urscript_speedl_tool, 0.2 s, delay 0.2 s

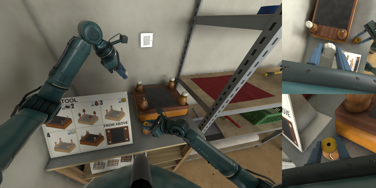R 32 494 323, -66 59 46, 57 0 82, 36. L -84 217 432, 38 86 33, 21 27 -94, 35. Base. Head 0 39. Camera 564, 0 63 78, 100 0 0

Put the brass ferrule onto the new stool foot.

speedl(in_tool([0.079, 0.003, -0.055, 0.00, 0.00, 0.00]), a=5) # right
rq_move(199) # right
speedl(in_tool([0.000, 0.000, 0.000, 0.00, 0.00, 0.00]), a=5) # left
rq_move(204) # left
set_base([0.000, 0.000, 0.00])
set_head([0.00, 0.00])
